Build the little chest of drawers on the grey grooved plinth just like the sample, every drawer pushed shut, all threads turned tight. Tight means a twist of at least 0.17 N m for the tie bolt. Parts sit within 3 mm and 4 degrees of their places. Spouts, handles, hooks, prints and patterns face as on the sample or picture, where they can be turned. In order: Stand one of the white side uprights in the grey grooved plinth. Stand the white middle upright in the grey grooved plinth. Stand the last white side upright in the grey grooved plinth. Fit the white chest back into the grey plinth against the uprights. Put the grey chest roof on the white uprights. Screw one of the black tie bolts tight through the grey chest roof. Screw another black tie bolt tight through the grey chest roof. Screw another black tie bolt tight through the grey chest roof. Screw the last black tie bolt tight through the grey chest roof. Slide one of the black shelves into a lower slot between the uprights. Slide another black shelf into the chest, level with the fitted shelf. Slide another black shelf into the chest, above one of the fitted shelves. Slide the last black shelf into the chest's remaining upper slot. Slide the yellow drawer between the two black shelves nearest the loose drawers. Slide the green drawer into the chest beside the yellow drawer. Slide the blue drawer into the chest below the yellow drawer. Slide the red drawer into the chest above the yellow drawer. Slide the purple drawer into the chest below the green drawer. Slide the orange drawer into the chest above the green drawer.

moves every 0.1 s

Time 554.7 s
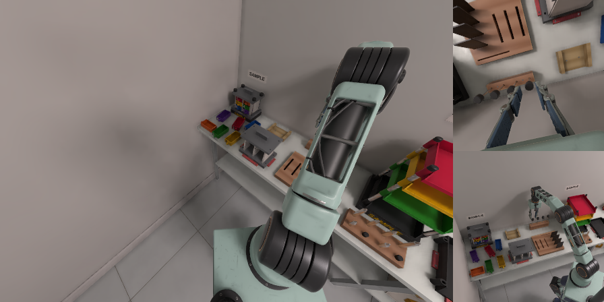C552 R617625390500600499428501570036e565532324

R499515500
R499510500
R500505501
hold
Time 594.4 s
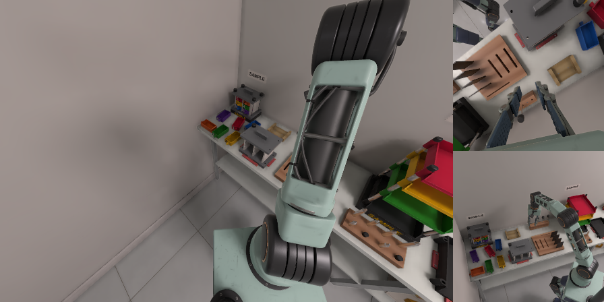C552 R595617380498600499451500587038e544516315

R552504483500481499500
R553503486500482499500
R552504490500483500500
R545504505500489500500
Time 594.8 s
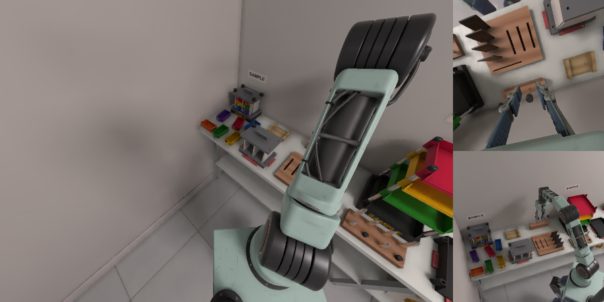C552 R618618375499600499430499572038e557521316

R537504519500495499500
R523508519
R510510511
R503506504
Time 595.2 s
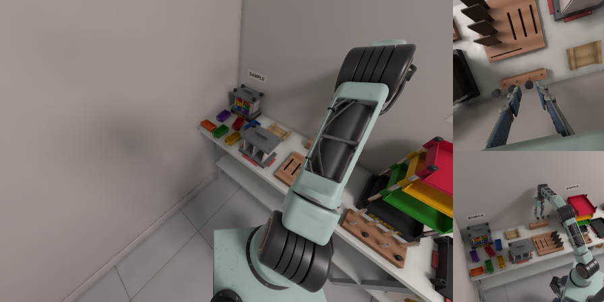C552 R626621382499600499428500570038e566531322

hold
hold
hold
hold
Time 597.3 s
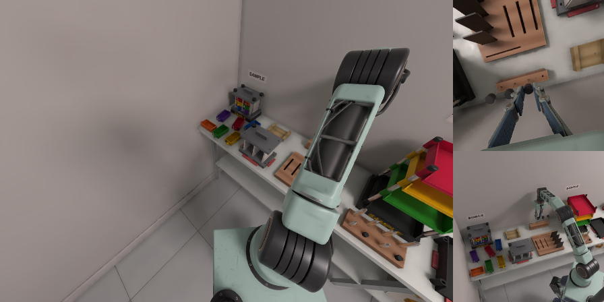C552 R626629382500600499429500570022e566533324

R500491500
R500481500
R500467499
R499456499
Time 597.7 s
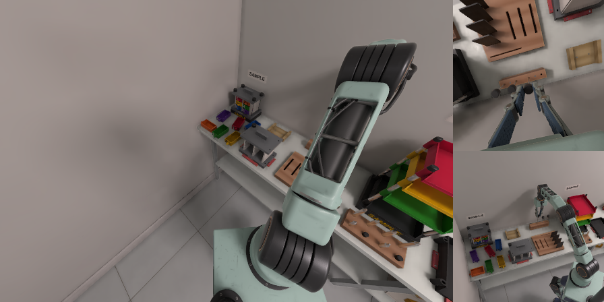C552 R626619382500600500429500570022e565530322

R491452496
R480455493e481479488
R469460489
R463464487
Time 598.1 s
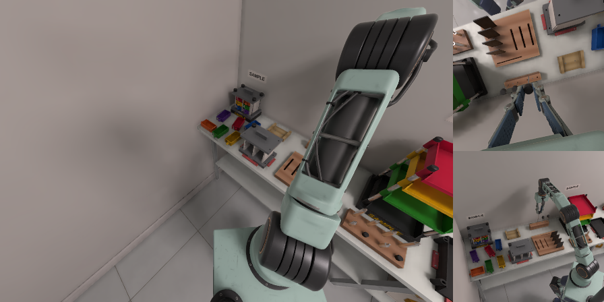C552 R616600378500600500428500570022e558521316

R460467485500495500500
R460471486499488501500
R462480488499473501500
R466489490499459501500
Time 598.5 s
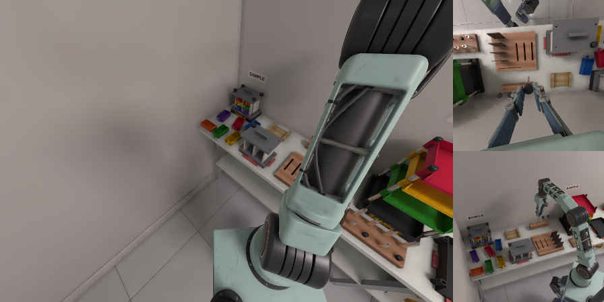C552 R600589373500600500411500546022e548510304

R468494492499452500500
R469496493499449500500
R469497492499447500500
R470496492499447501500
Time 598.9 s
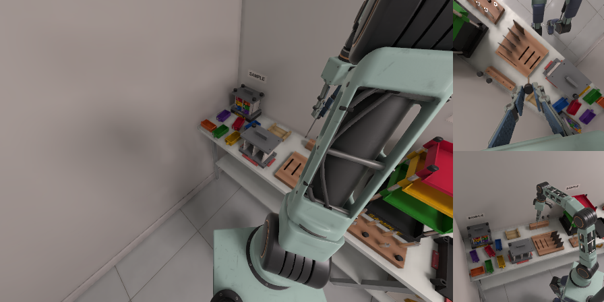C552 R586587369501600500404501471022e543504295

R470496492499447501500
R470497492499448500500
R469497492500447500500
R469496492500448501500
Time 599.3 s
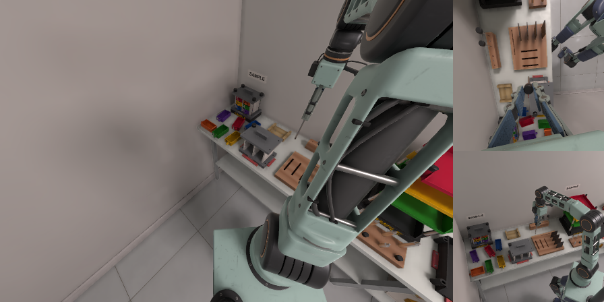C552 R573586366501600500453500412022e540501286

R470496493499448501500
R470496493499448501500
R469496493500448500500
R470496492500448500500
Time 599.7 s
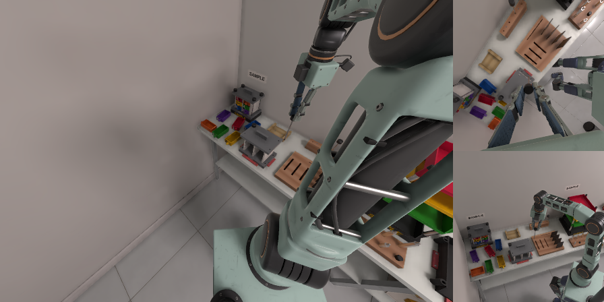C552 R560584362500600500528500404022e537499280

R472497492499451501500
R475498494499457501500
R480502495500465501500
R485506496500474500500
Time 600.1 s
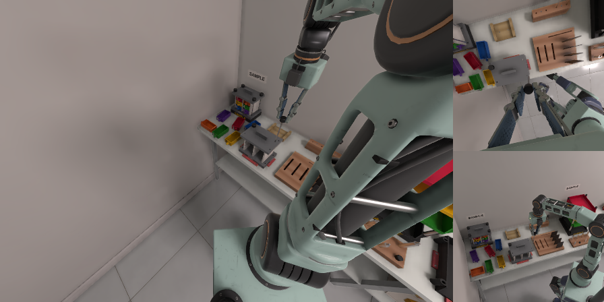C552 R550584360500600500577500436022e535498275

R491511498500485500500
R496513500
R500509500500499501500
hold
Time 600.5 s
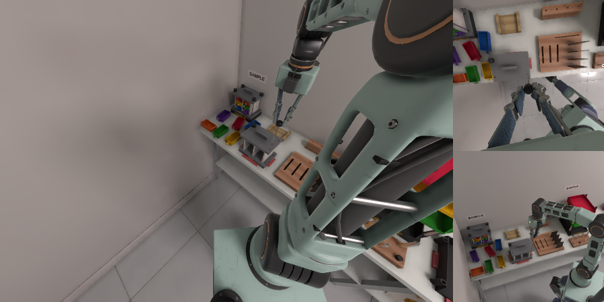C552 R548588359499600500583501443022e534498275

R500500500500500500500
R500500500
hold
hold
R500505501
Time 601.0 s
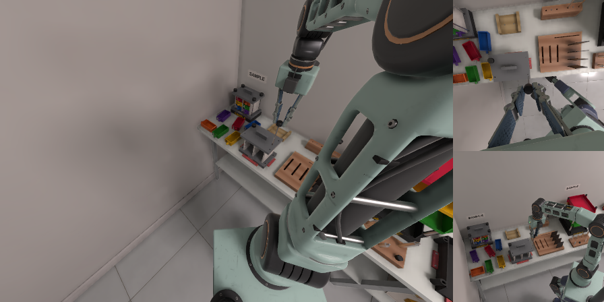C552 R548588359499600500583500444022e534498275

R500511503
R499516504499500499500
R499517503
R500515502
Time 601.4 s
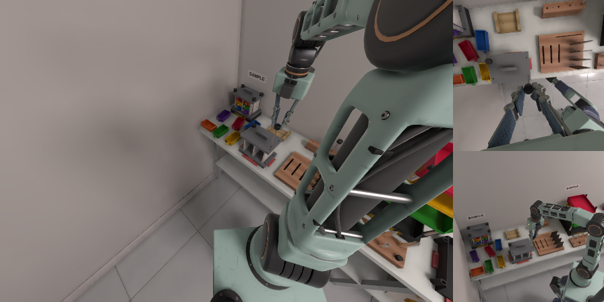C552 R548594361500600499582499443022e535498278

R501512501
R500511500
R500509500
R500505500
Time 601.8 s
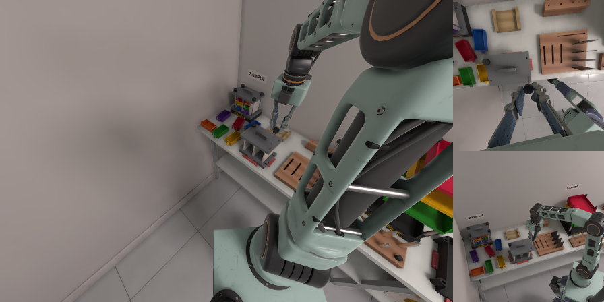C552 R548599361500600499582499443022e535499280

hold
hold
hold
R500508500
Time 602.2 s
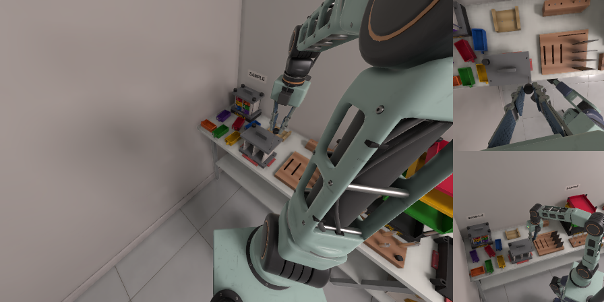C552 R548600361500600499582499443022e535499280

R500518500
R500531500
R500540500
R500541500
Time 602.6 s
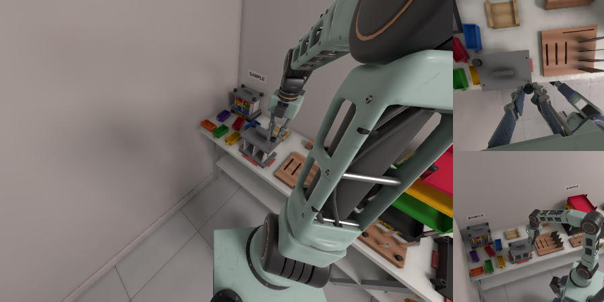C552 R548614361500600498582499443022e537500285

R500537500
R500526500
R500517500
R500512500
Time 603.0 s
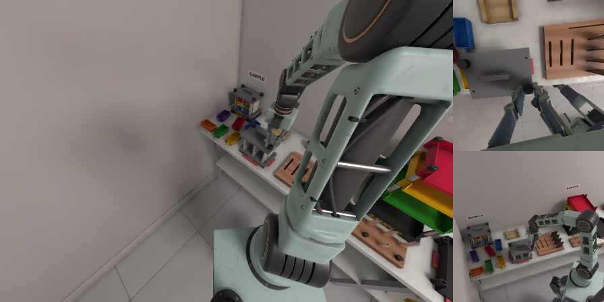C552 R548625361500600499582499443022e538502291

R500510500
R500506500
hold
hold
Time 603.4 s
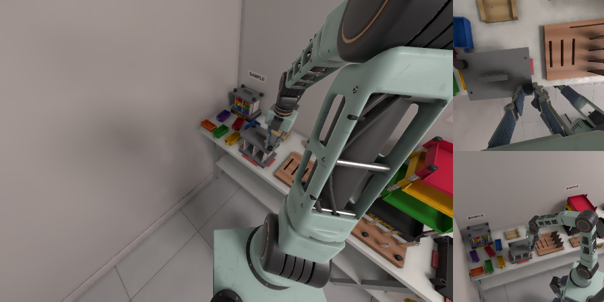C552 R548626361500600499582500443022e538503292

R499503501500517499500
R499503501500536499500
R499503501500549499500
R499503501500556500500
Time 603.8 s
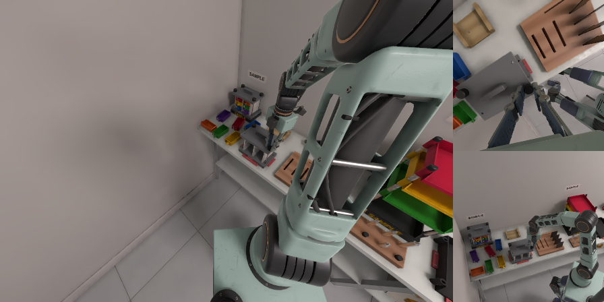C552 R548626361500600499541499409022e537502293

R499503501500560500500
R498503501500561499500
R498503502500561499500
R498503502501560500500
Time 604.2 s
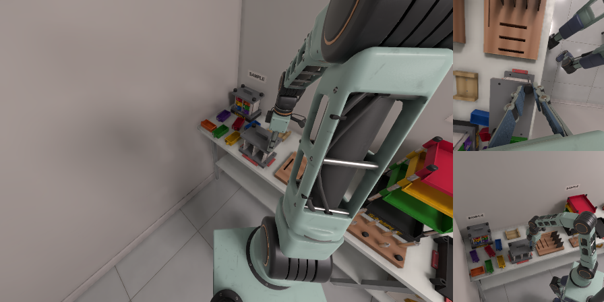C552 R548626360501600499454499411022e534503293

R499502502501560500500
R499502502501560500500
R499502502501561499500
R499502502501561499500e488501503
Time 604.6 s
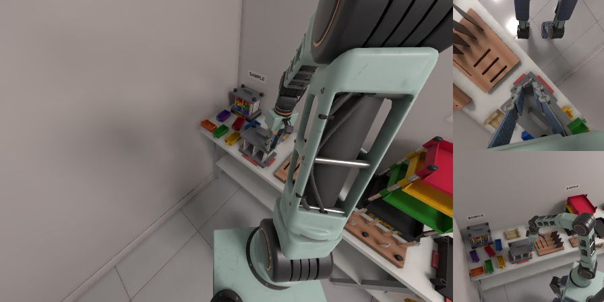C552 R548626360500600498402499480022e531503294

R499502502501560499500
R499502502501560499500
R499502502501561499500
R499502502501561498500
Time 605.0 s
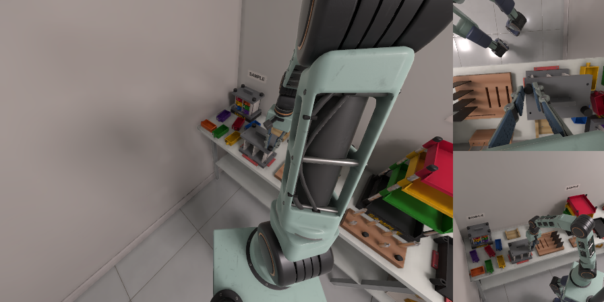C552 R548626360499600499423500563022e527503295

R500502502501561498500
R500501502500560499500
R500501501500561500500
R500501501500561500500
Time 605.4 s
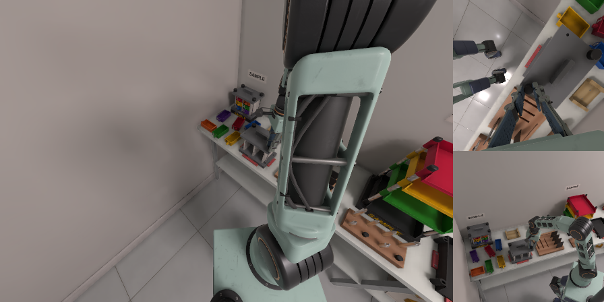C552 R548626360500600499501501600022e523504295

R500501501500560499500
R500501500500560499500e483504504
R500501500500560500500
R499501500501561500500
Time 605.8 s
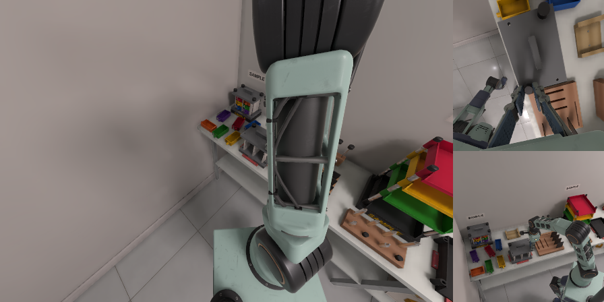C552 R549626361500600499578501562022e517505297

R499501500501560499500
R499501500500560499500
R499501500500561499500
R499501499500557499500e468514508
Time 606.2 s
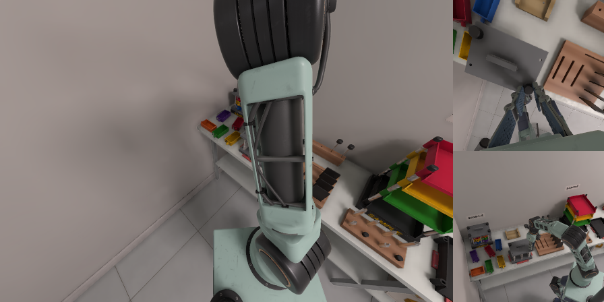C552 R549626360499600499598500478022e510508299

R498500500500535499500
R498500500
hold
hold
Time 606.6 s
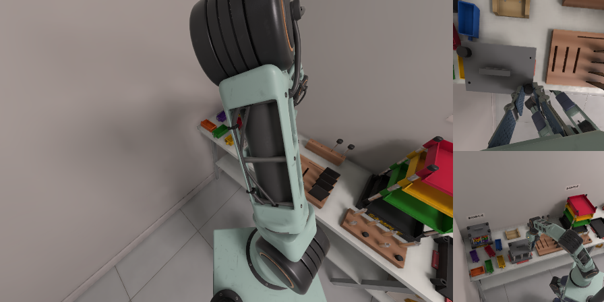C552 R549626360500600499591500459022e504510300

R499500500500483500510
R499500500499464500500
R499500500499451499500
R500500500500444500500
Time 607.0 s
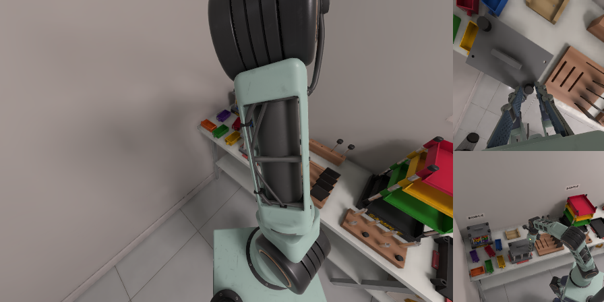C552 R548626360501600499599500513033e509508299

R500500500500441500500
R500500500500440500500
R500500500500441500500
R500500500499440501500
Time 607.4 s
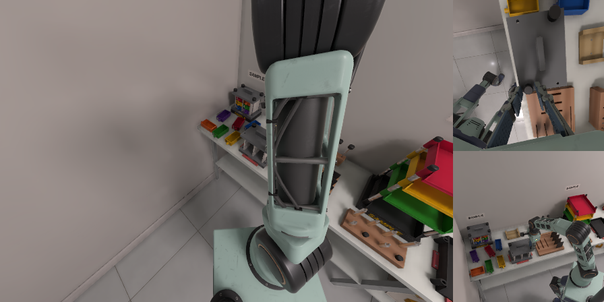C552 R548626360501600499552500585032e517505296

R500499500499440501500
R500500500500441500500
R500500500500441500500
R500500500499440500500
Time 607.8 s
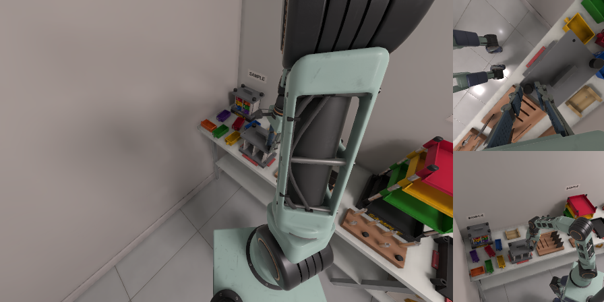C552 R548626360501600499467501594032e523504295

R501500500499440500500
R500500500500440501500
R500500500500440501500
R500500500499440500500
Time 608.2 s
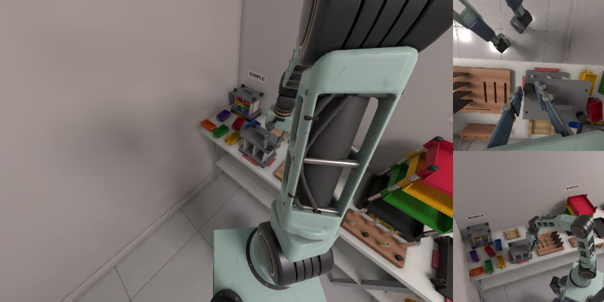C552 R548626360500600499406500533032e528503294

R500500500499441500500
R500500500500440500500
R501500500500440500500
R501499500499440500500e504499500
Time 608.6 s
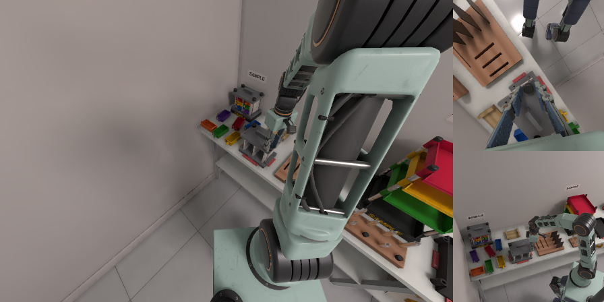C552 R548626360501600499415500447032e531503293

R500500500499441500500
R499500500499441500500
R500500500500440501500
R500500500500440501500
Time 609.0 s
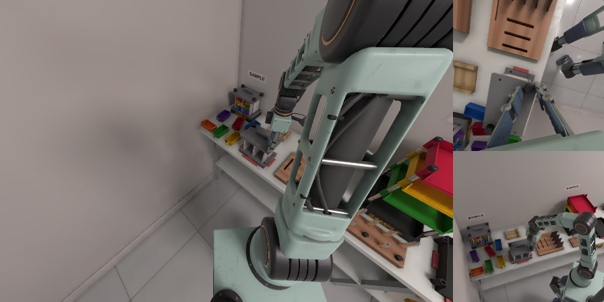C552 R548626360500600499488499401032e533502293

R501500500499440500500
R500500500499440500500
R500500500500440500500
R500500500500445500500
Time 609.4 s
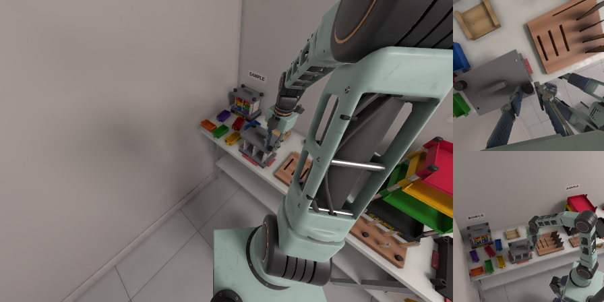C552 R548626360500600499569499428032e537502292

R500500500500465500500
R500500500500488500500
R500500500500498500500
hold
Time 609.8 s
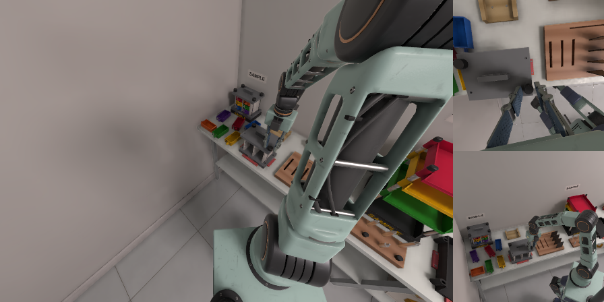C552 R548626360501600499583499444033e538502292

hold
R500500500500501500467
hold
hold
hold
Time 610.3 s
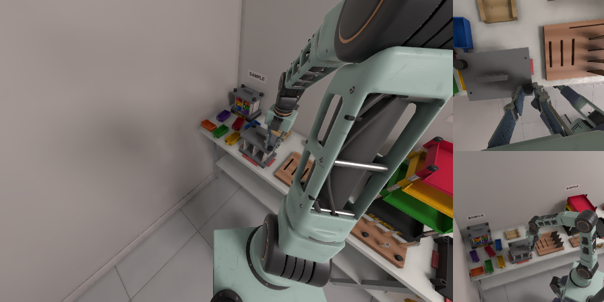C552 R548626360501600499582499443023e537502292

R500500500
hold
R500500500500503500500
R500500500500517500500
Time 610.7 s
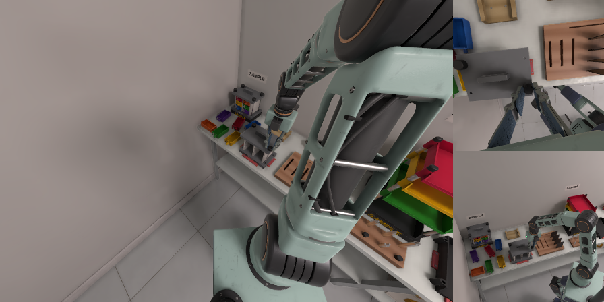C552 R548626360501600499581499442022e537502292

R500500500500534500500
R500500500500548500500
R500500500501556500500
R499500500501558500500
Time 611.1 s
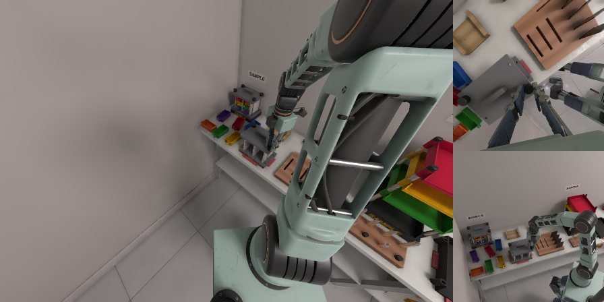C552 R548626360500600499530499405022e536503293

R499500501501560500500
R499500501501560499500
R499500501501559499500e489500500
R499500501501560499500
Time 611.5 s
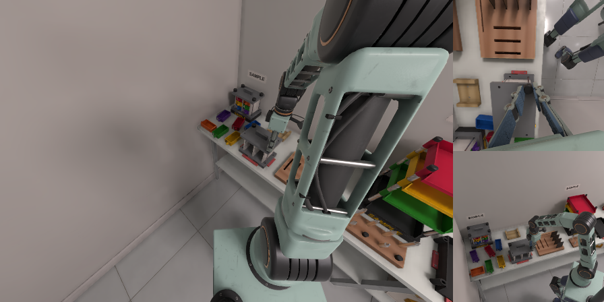C552 R548626360500600498445498417022e532503294

R499500501501560499500
R499501502502560499500
R499501502501560498500
R500501502501560498500
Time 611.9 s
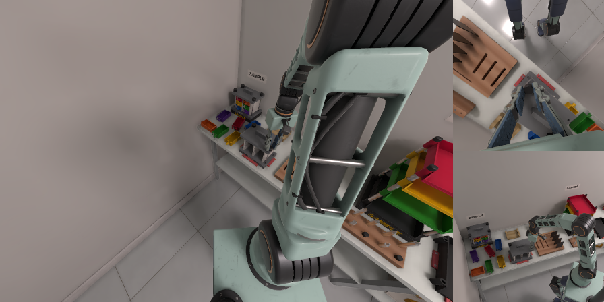C552 R548626360499600498400499491022e529503294

R500501502501560498500
R500501502501559498500
R499501501500559498500
R500501501500560499500
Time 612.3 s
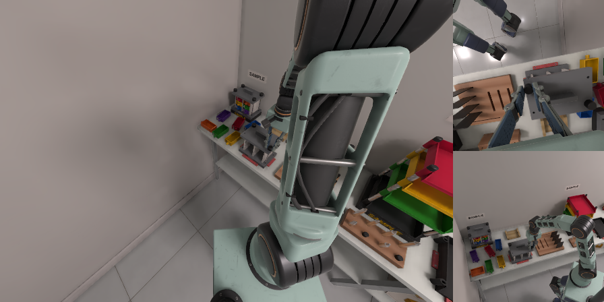C552 R548626360499600499430500572022e526503294

R500501501500560499500e485503504
R500501501500560499500
R500501501500560499500
R500501500500560499500
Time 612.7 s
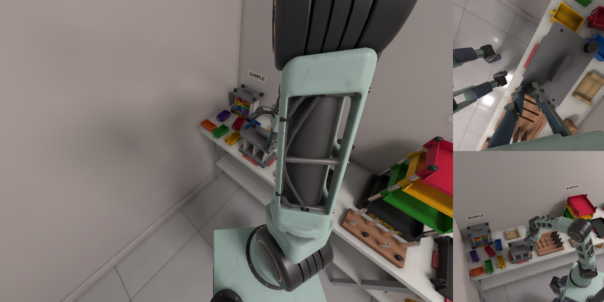C552 R548626360500600499512501599022e520504296

R500501500500560499500
R500501500500559499500
R499501500500560499500
R499501500500560499500
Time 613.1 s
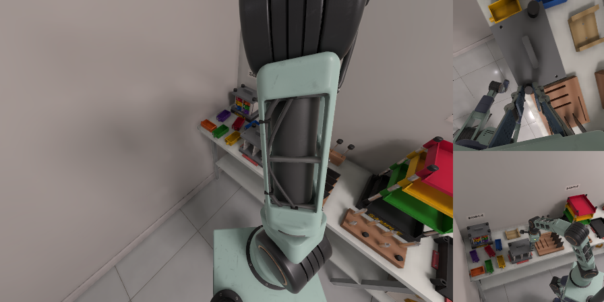C552 R548626361500600499585500552022e514506297

R499501499500559499500
R499501500500559499500e475510507
R499501500500555499500e471514509
R499501500500535499500
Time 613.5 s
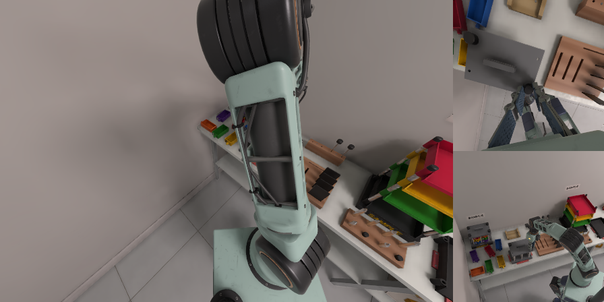C552 R549626360500600499595500469022e504510300

hold
hold
hold
R498501500500482500511
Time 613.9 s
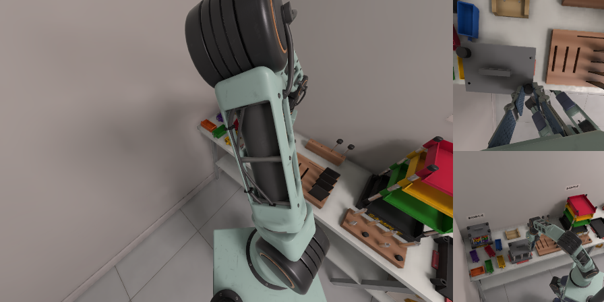C552 R549626360500600499591500458022e502511301

R498501500500464500500
R499501500499450500500
R500501500499443499500
R501500500500441500500
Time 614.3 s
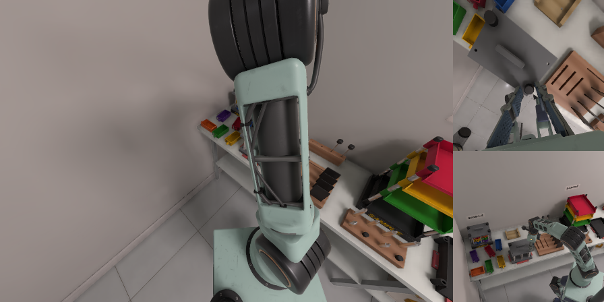C552 R548627360500600499597500524033e510508299

R500499500500441501500
R501499500500440500500
R501500500500440500500
R500500499499440500500
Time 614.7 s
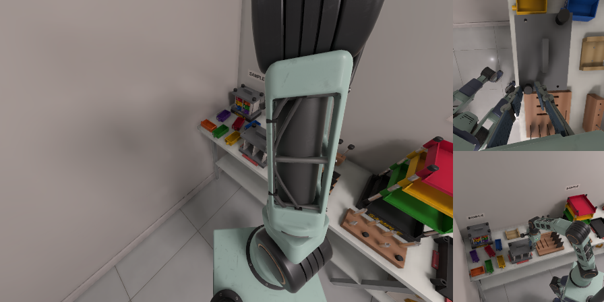C552 R548627360501600499542501591033e518505296

R500500500499440501500
R500500501500441501500
R501500500500440501500
R500500499500440500500
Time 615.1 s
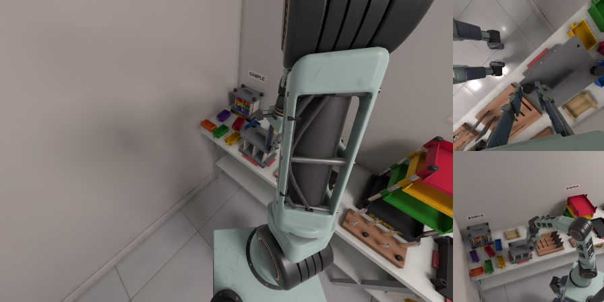C552 R548627360500600499456501590033e524504295

R500500500500440500500
R500500500499441500500
R500500500499441500500
R500500500499441500500
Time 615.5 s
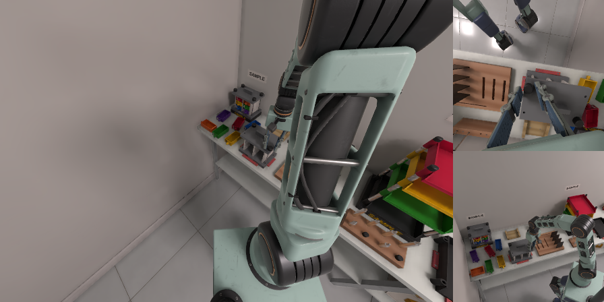C552 R548627360500600499403501523033e528503294

R500500500500440500500e505499499
R500500500500441501500
R500500500499440501500
R501499500499440500500
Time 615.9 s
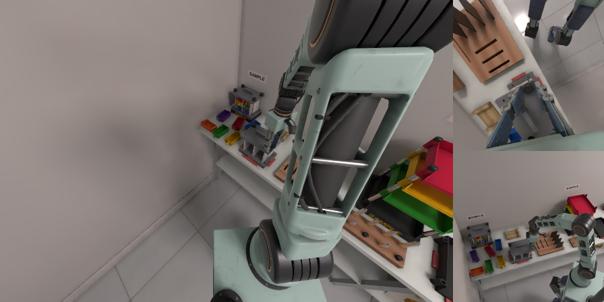C552 R548627360500600499421499439033e531503294

R500500500500440500500
R500500500500441500500
R500500500500440500500
R500500500499440500500
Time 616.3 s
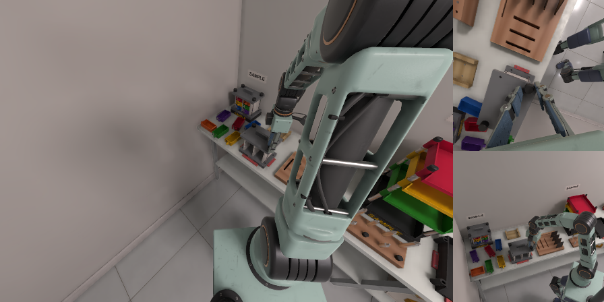C552 R548627360500600499499499400033e534502293

R500500500499441500500
R500500500499441500500
R500500500500444501500
R500500500500465501500
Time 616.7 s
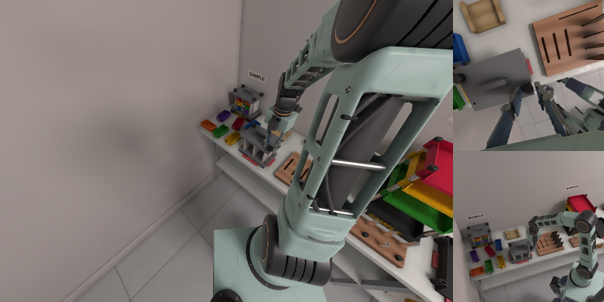C552 R548626360500600499576499435033e537503292

hold
hold
hold
R500500500500500500467
